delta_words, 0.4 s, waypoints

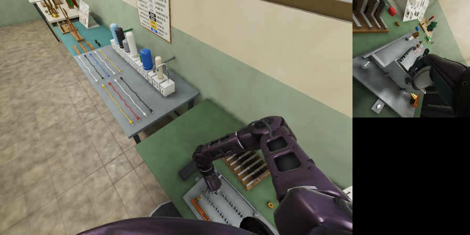R 160 716 123, -11 98 -15, 69 -3 -72, 5, tips 14 32 103, 18 49 104, 2 49 103, -9 34 55, -18 32 50. Base. Camera 793, 0 81 59, 100 0 0

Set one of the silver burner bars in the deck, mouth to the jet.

R left 3 down 8 near 2 tipaway 2 tipright 3 close 5t501511496i500495498m501497499r500500500l501500500 B500500500
